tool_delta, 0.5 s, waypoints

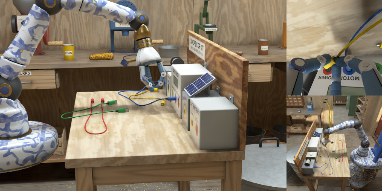R 37 379 1695, 22 94 -25, 67 4 74, 7, tips 0 -15 146, 7 7 143, -5 8 143. Base. Camera 474, 0 23 97, 100 1 0

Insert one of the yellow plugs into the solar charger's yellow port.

R429436536483493446497t500519489i482486486m516486487 B500500500
